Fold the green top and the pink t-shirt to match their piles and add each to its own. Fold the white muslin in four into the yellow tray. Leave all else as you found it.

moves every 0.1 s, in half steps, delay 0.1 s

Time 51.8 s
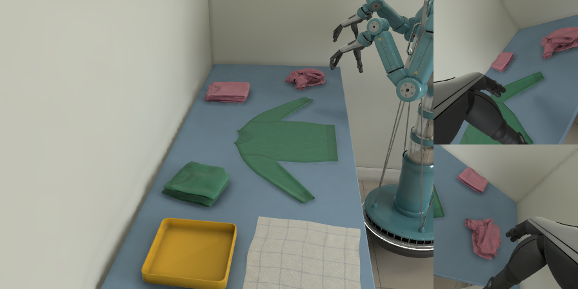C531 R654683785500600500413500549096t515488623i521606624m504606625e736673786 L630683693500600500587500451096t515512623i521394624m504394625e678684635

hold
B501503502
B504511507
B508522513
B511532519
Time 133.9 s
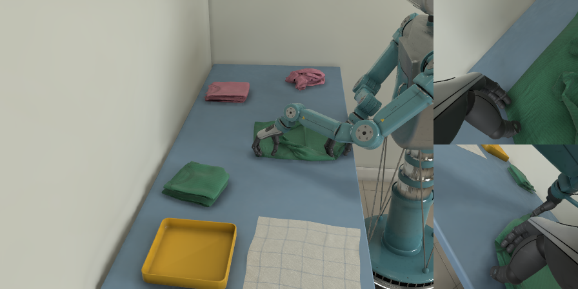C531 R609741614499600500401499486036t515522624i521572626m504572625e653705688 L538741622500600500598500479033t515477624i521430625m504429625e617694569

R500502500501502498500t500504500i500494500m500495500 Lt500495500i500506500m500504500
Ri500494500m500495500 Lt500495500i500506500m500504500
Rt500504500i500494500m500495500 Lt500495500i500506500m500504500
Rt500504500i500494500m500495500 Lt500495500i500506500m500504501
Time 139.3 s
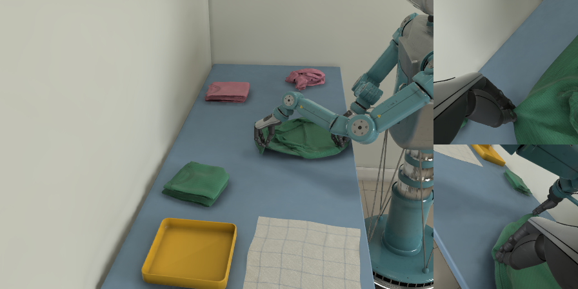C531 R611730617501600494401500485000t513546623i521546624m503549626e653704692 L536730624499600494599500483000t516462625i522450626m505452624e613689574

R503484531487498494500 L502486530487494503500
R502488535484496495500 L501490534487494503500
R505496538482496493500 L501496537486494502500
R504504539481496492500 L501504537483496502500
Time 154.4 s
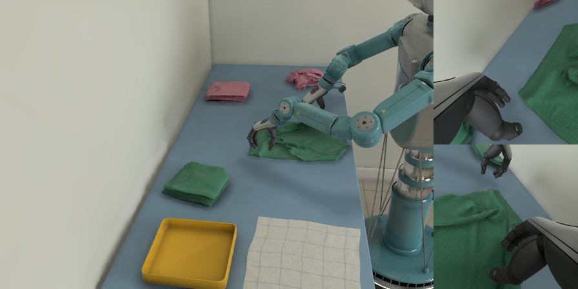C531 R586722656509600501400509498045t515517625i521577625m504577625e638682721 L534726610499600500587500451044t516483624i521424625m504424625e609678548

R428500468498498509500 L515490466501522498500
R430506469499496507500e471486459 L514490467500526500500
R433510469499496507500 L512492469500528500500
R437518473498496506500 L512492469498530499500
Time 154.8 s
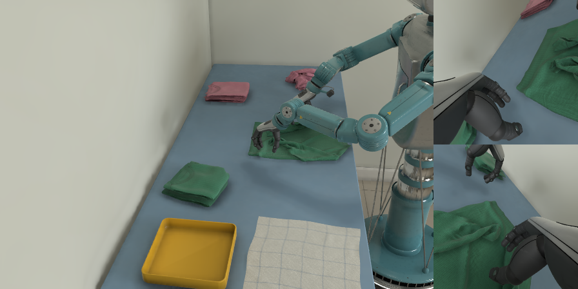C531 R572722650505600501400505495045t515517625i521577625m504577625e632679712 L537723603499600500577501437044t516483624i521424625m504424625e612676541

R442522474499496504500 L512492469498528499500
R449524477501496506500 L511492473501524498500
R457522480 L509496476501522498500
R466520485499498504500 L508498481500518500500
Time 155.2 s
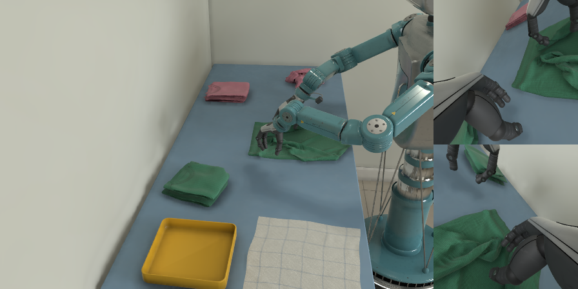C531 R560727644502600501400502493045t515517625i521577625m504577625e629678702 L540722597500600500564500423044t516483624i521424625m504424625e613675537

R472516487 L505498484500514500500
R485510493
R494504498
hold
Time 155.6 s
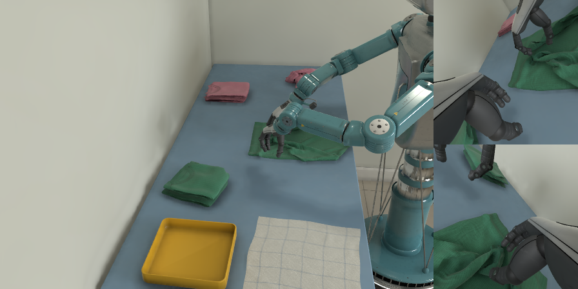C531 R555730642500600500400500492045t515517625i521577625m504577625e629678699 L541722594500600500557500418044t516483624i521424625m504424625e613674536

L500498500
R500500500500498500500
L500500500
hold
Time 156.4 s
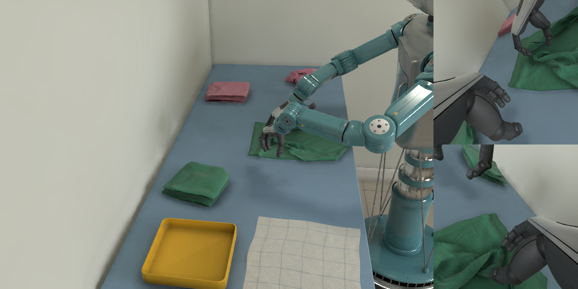C531 R554731642500600500400500497045t515517625i521577625m504577625e628679697 L541722594500600500557500418044t516483624i521424625m504424625e613674536

R491524498500526500500e495496471
R496528499500524500500e492488475
R494528501502518501500e494488479
R497526500502512501500e495494483
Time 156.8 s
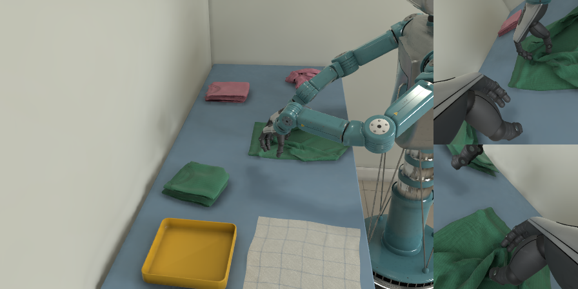C531 R552736642500600500401500514045t515517625i521577625m504577625e627677691 L541721594500600500557500418044t516483624i521424625m504424625e613674536

R500522500500508500500e499496489
R500512500
hold
hold
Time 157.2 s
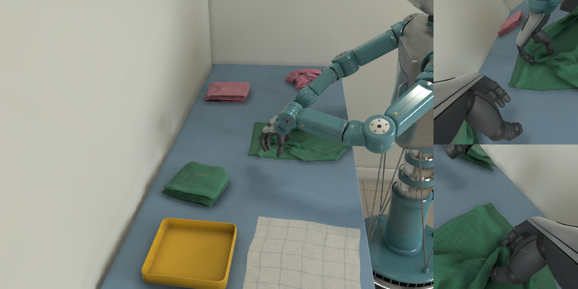C531 R552739642500600500402500517045t515517625i521577625m504576625e627677689 L541722594500600500557500418044t516483624i521424625m504424625e613674536

hold
Rt500503500i500498500m500497500
Rt500506500i500496500m500495500
hold
Rt500505500i500496500m500495500
Rt500505500i500496500m500495500
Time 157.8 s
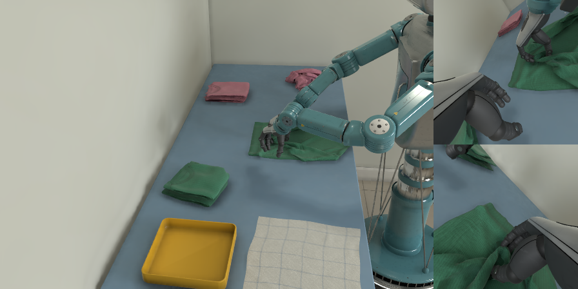C531 R552739642500600500401500517036t515522625i521573625m504572625e627677689 L541722594500600500557500418044t516483624i521424625m504424625e613674536

Rm500495500
Rt500505499i500496500m500495500
Rt500505499i500496500m500495500
Rt500505500m500495500
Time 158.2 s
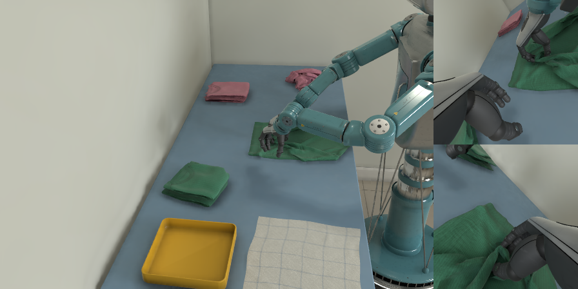C531 R552739642500600500401500517025t515527624i521568625m504565625e627677689 L541722594500600500557500418044t516483624i521424625m504424625e613674536

Ri500496500m500495500
Rt500503500i500496500m500495500
Rt500504500m500495500
Rt500505500i500496500m500495500
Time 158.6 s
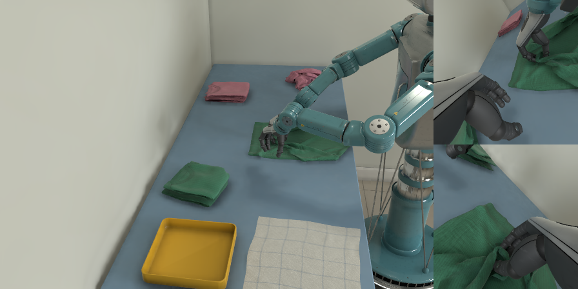C531 R552739642500600500401500517017t515530624i521564625m504560625e627677689 L541722594500600500557500418044t516483624i521424625m504424625e613674536

Ri500496500m500495500
Rt500505500m500494500
Rt500506500i500496501m500494500
Ri500496500m500494499
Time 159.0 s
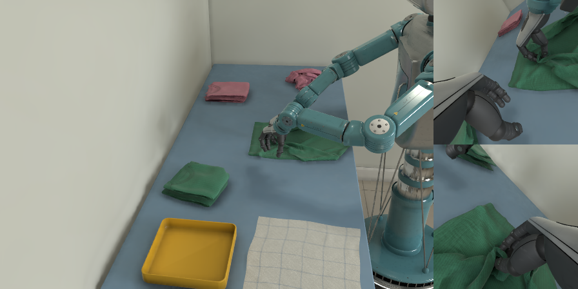C531 R552739642500600500401500517007t516536625i521560625m504554626e627677689 L541722594500600500557500418044t516483624i521424625m504424625e613674536

Rt500506499i500495500m500493499
Rt499507499i500493499m500493499
Rt499508499
Rt499503499i500494500m501498499
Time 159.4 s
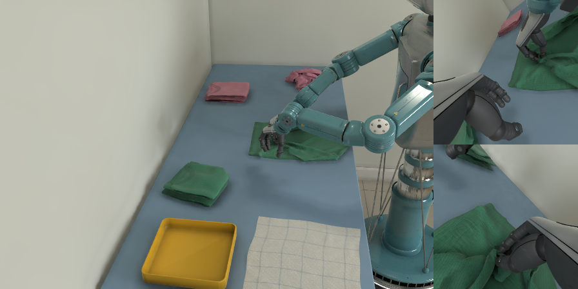C531 R552739642500600500401500517001t515537626i521555626m503551627e627677689 L541722594500600500557500418044t516483624i521424625m504424625e613674536

Ri500494499m501498498
Ri500493498
Rt500513496i499493497m500494497
Rt502527490i499488494m501490495
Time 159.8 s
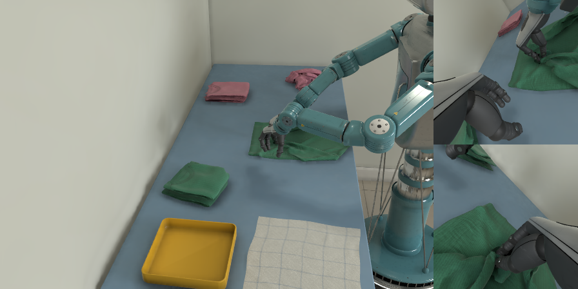C531 R552739642500600500401500517001t515534626i521549625m504551626e627677689 L541722594500600500557500418044t516483624i521424625m504424625e613674536

Rt504539482i498481490m501486493
Rt505542479i497479488m501486492
Rt505541480
Rm500485492
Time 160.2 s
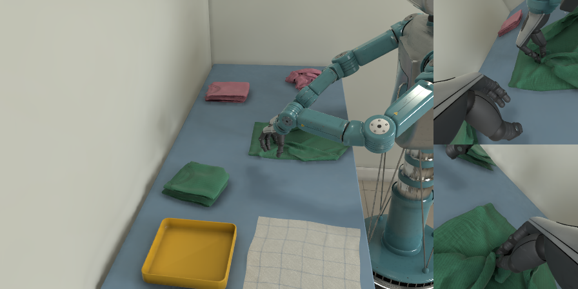C531 R552739642500600500401500517000t515537625i522550625m505550626e627677689 L541722594500600500557500418044t516483624i521424625m504424625e613674536

Ri497478488
hold
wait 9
R500494500500502500500
R500486503500504500500e494488508
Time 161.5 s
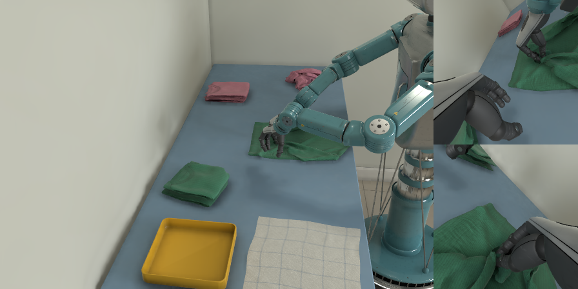C531 R552738642500600500402500518000t514538625i521550625m504550627e627676689 L541722594500600500557500418044t516483624i521424625m504424625e613674536

R501480506500504500500
R501476508500506500500
R503472515500510500500
R504472524500514500500
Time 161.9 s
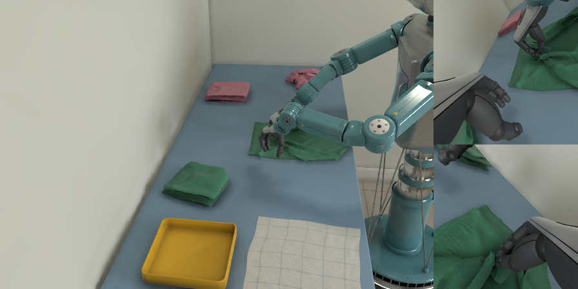C531 R553734644500600500403500522000t514538625i521550625m504550627e626674692 L541722594500600500557500418044t516483624i521424625m504424625e613674536

R506478531500516500500
R508482535500518500500
R508486538500518500500
R511490537500518500500
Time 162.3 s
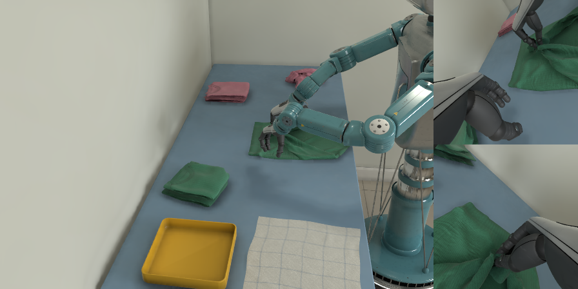C531 R554730651500600500406500534000t514538625i521550625m504550627e626674698 L541721594500600500557500418044t516483624i521424625m504424625e613674536

R513494538500516500500
R511494540500516500500
R511496540500518500500e503496525
R511498540501518498500
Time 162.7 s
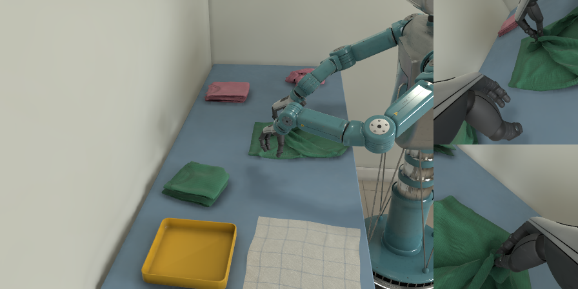C531 R557729659499600500411500546000t514538625i521550625m504550627e627674703 L541721594500600500557500418044t516483624i521424625m504424625e613674536

R513500538501516498500
R514500537500516500500
R514500540500516500500
R514500537500516500500
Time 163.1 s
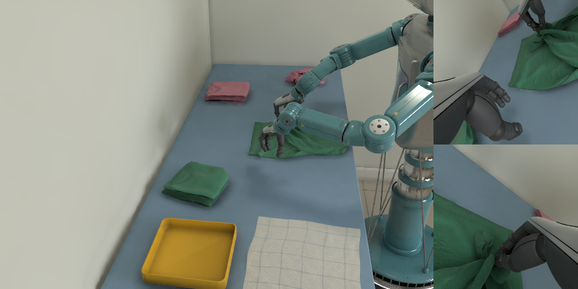C531 R559728667500600500417500556000t514538625i521550625m504550627e629675709 L541722594500600500557500418044t516483624i521424625m504424625e613674536

R513502531501514498500
R513502526501512498500
R511500522500510500500
R506500518500506500500
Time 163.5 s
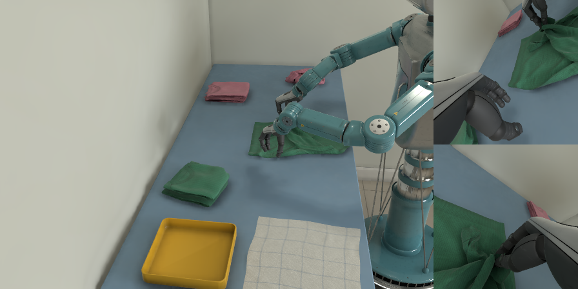C531 R562729673500600500423500564000t514538625i521550625m504550627e631676712 L541722594500600500557500418044t516483624i521424625m504424625e613674536

R502500510500504500500
hold
hold
hold
hold
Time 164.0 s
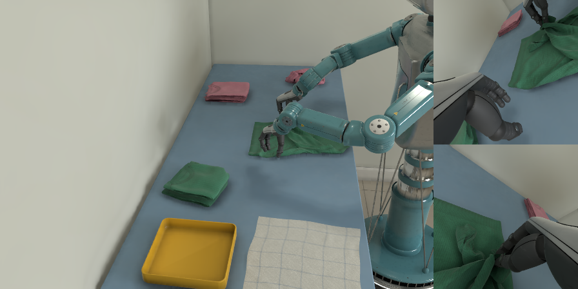C531 R562729674500600500423500564000t514538625i521550625m504550627e631676713 L541722594500600500557500418044t516483624i521424625m504424625e613674536

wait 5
R502500504 L499502504500504500500
R505500507500502500500 L498502512500506500500
R507500511500506500500 L498504519500508500500
R507502511500506500500 L498506522500510500500
R508502512500506500500 L499508527500514500500
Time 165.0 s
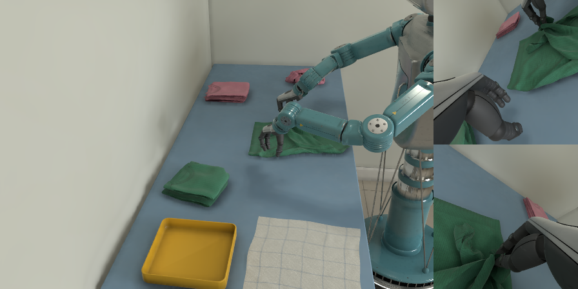C531 R563729676500600500425500566000t514538625i521550625m504550627e632676714 L540722597500600500554500416044t516483624i521424625m504424625e612674539

R510502513500508500500 L497508529500514500500
R510502516500508500500 L499506530500514500500
R510502516500508500500 L500506528500514500500
R512502514500508500500 L502508530500514500500
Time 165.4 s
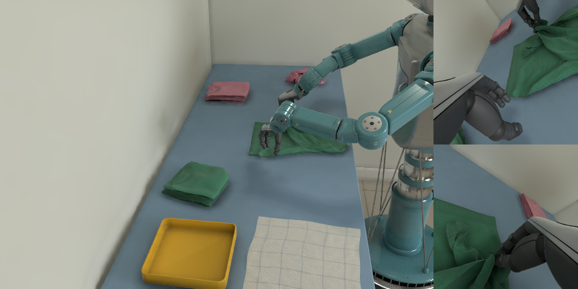C531 R566729679500600500429500570000t514538625i521550625m504550627e633677716 L540724604500600500543500410044t516483624i521424625m504424625e609675545

R510500513500506500500e501496511 L499510530500512500500
R510500513500506500500 L499508530500510500500
R510500516500508500500 L502508530500510500500
R512502514500508497500 L501508527500508500500
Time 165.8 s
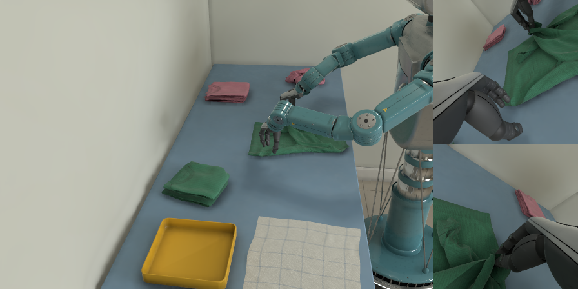C531 R568729682499600500433500574000t514538625i521550625m504550627e634677718 L540726610500600500536500407044t516483624i521424625m504424625e607675550

R510502510501506498500 L501508524500508500500
R508502509500504500500 L502506520500506500500
R507502508500504500500 L503504515500506500500
R503500505 L501502508
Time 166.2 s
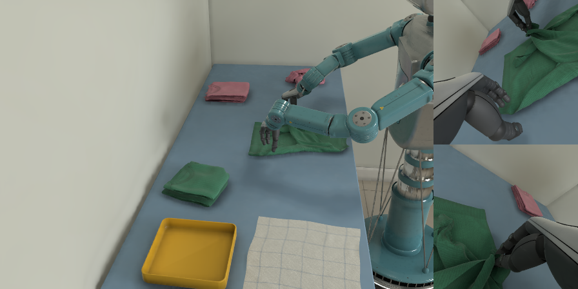C531 R570730684500600500435500576000t514538625i521550625m504550627e635678720 L540727614500600500532500405044t516483624i521424625m504424625e606676554

hold
hold
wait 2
R503500500 L503500500 B501500500
R507500498 L508500499 B503500500
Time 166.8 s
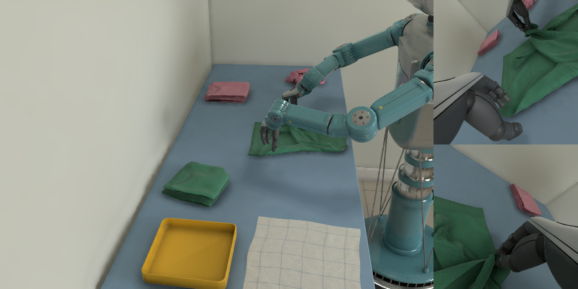C531 R570729684500600500436500577000t514538625i521550625m504550627e635678720 L540727615500600500531500405044t516483624i521424625m504424625e606676555

R514500498 L514502496 B507500500
R518500497 L519502495 B510500500
R524502496 L522500495 B512500500
R527502496 L527500496 B513500500
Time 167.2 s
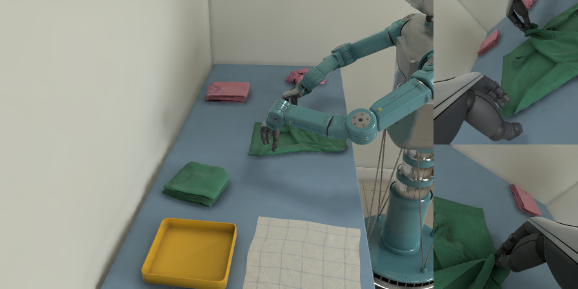C531 R570730684500600500436500577000t514538625i521550625m504550627e632679722 L540727615500600500531500405044t516483624i521424625m504424625e604677551

R529500495 L529500495 B514500500
R528500494 L529500495 B514500500
R528500494 L528500494 B514500500
R527500496 L525500494 B512500500
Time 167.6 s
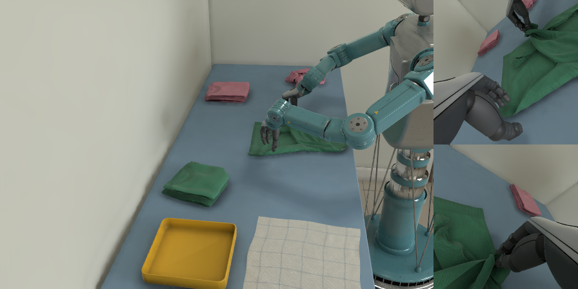C531 R570730684500600500436500577000t514538625i521550625m504550627e628680725 L541727615500600500531500405044t516483624i521424625m504424625e601679547

R521500496 L521500496 B510500499
R515500497 L517500498 B508500499
R510500498 L510500498 B505500500
hold
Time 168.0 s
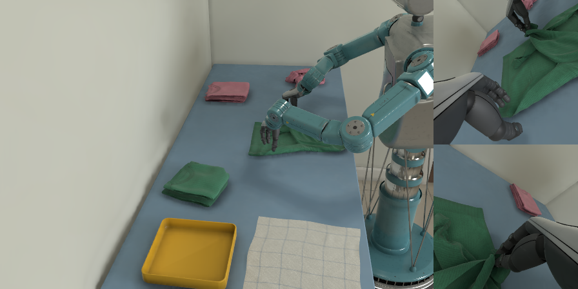C531 R570730684500600500436500577000t514538625i521550625m504550627e626681726 L540727615500600500531500405044t516483624i521424625m504424625e599679545

R503500500
hold
hold
hold
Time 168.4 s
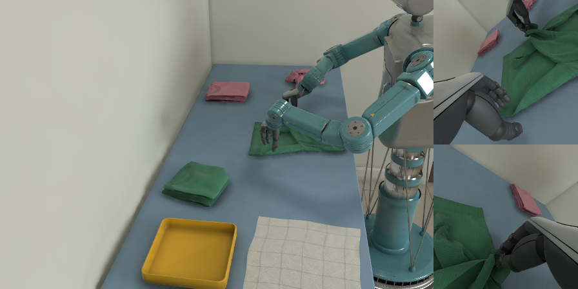C531 R570730684500600500436500577000t514538625i521550625m504550627e626681726 L541727615500600500531500405044t516483624i521424625m504424625e599679545

hold
L499502504t500497500i500503500m500502500
L497508510500498500500t500495500i500505500m500505500
L496512517
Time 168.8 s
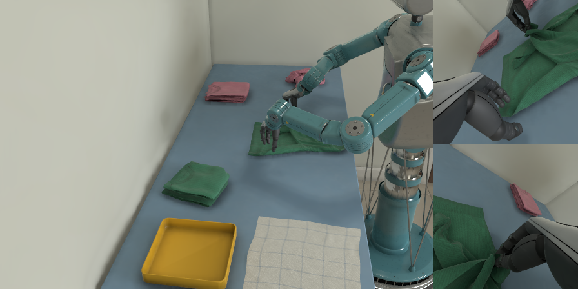C531 R570730684500600500436500577000t514538625i521550625m504550627e626681726 L540728615500600500531500405041t516481624i521425625m504425625e599680546

L498516519500496500500t499496500i500504500m500505500
L496518517t500497500i500502500m500501500
L497524516500496500500t500489497i500507498m500503499
L498526512t500499500i500501500m500501500
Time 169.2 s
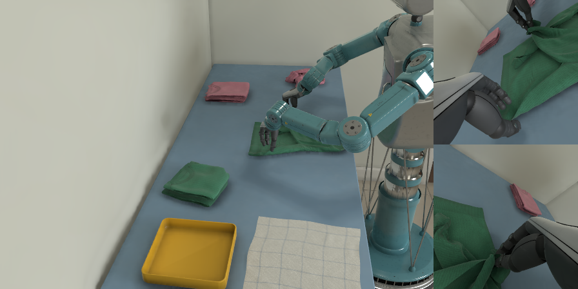C531 R570730684500600500436500577000t514538625i521550625m504550627e626681726 L539732619500600500533500406029t515475624i521431625m504430625e599681549

L501528508t500493498i500505499m500503499
L500526503t500504501i500498501m500500501
L500526503499500502500t500503501
L500522503
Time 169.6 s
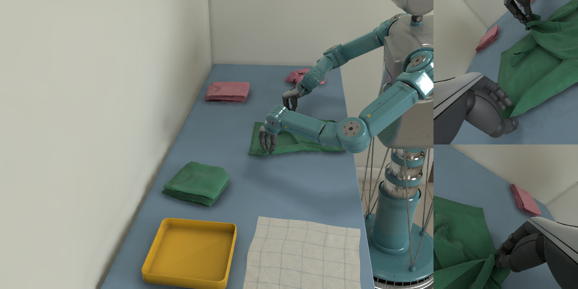C531 R570730684500600500436500577000t514538625i521550625m504550627e626681726 L539737620500600500534500406025t515472623i521433625m504431625e599683551

L502516501
L500510500
hold
hold
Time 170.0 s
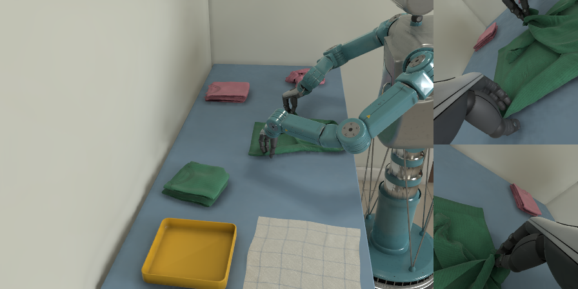C531 R570730684500600500436500577000t514538625i521550625m504550627e626681726 L540740621500600500534500406029t515476624i521431625m504431625e600684552

hold
Lt500498500i500501500m500502500
Lt500495500i500504500m500505500
Lt500495500m500505500
Lt500495500i500504500m500505500
Lt500496500i500504500m500506500
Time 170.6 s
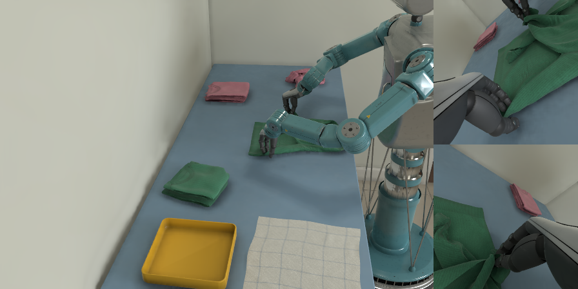C531 R570730684500600500436500577000t514538625i521550625m504550627e626681726 L540740621500600500534500406021t515471624i521435625m504435626e600684552

Lt500496500i500504500m500505500
Lt500496500i500505500m500506500
Lt500496500i500505500m500506500
Lt500496500i500505500m500506500
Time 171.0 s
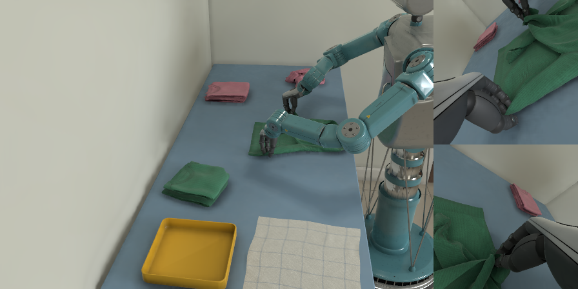C531 R570730684500600500436500577000t514538625i521550625m504550627e626681726 L540740621500600500534500406009t516466624i521441625m504443626e600684552

Lt500496500i500505500m500506500
Lt500496500i500505500m500506500
Lt500495500i500505500m500506500
Lt499495500i500506500m500505499
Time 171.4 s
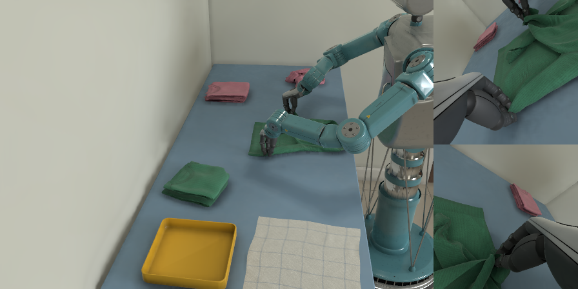C531 R570730684500600500436500577000t514538625i521550625m504550627e626681726 L540740621500600500534500406000t516462625i521446626m504450626e600684552

Lt499494500i500506499
Lt499492499i500507498
Lt501486495i499509496m501505497
Lt502474488i498518492m501510495
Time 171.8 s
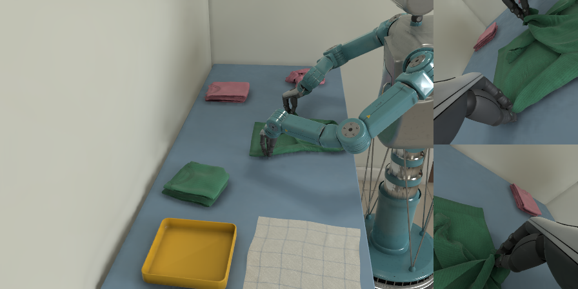C531 R570730684500600500436500577000t514538625i521550625m504550627e626681726 L540740621500600500534500406000t516461626i521447626m504451626e600684552

Lt504463480i497526487m501514492
Lt504463480
hold
hold
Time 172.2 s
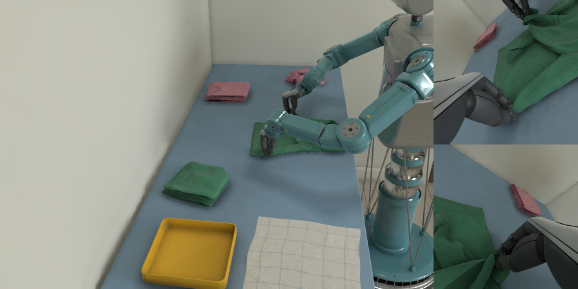C531 R570730684500600500436500577000t514538625i521550625m504550627e626681726 L540740621500600500534500406000t516460625i522448626m505453625e600684552

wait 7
L500494503498500499500
L501488506
L500482510496502499500
L500480513494504498500
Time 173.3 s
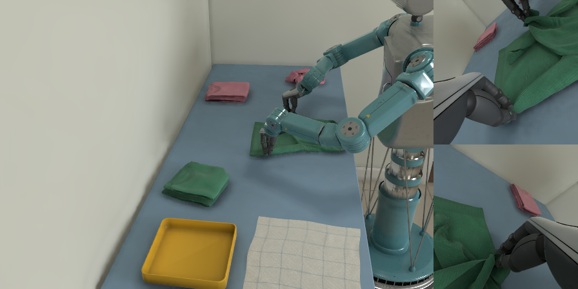C531 R570730684500600500436500577000t514538625i521550625m504550627e626681726 L540738622501600498534498406000t516460625i522448626m505453625e599683553

L499478520491506498500
L503482525490506497500
L503486531488508496500
L502490532488510496500
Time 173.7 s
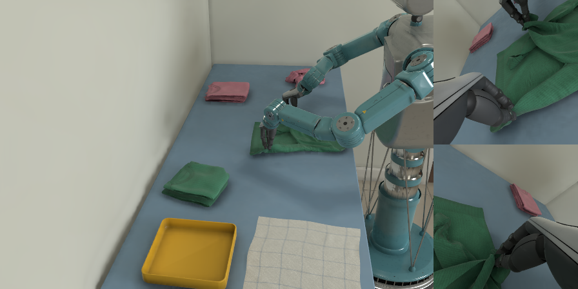C531 R570730684500600500436500577000t514538625i521550625m504550627e626681726 L540734627503600491529491405000t516460625i522448626m505453625e595680558

L501494534487510497500
L502496535487508497500
L505498535487508497500
L505498535487510497500
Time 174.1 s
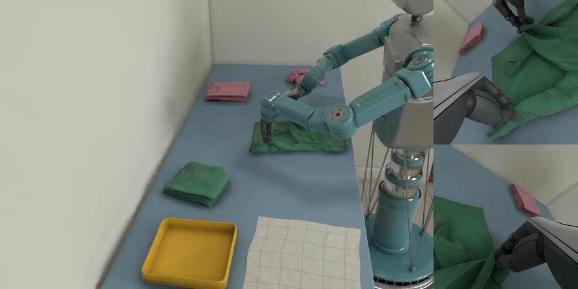C531 R570730684500600500436500577000t514538625i521550625m504550627e626681726 L541733633504598482522481404000t516460625i522448626m505453625e592677568

L506504533488510498500
L505508532488508498500
L503512528490506497500
L504512524491506498500
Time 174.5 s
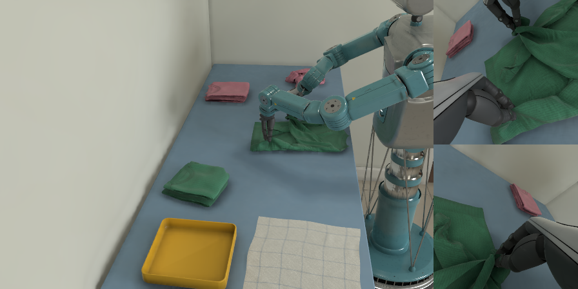C531 R570730684500600500436500577000t514538625i521550625m504550627e626681726 L542734640505596473516473405000t516460625i522448626m505453625e590675579

L503512518493506499500
L503508513494504501500
L501506508
hold
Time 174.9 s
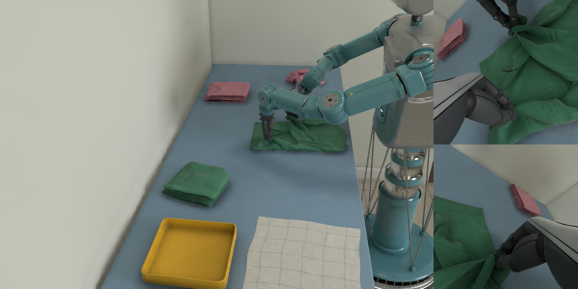C531 R570730684500600500436500577000t514538625i521550625m504550627e626681726 L542736642504595469513469406000t516460625i522448626m505453625e590674584

L500500500
hold
hold
L497504503503500500500
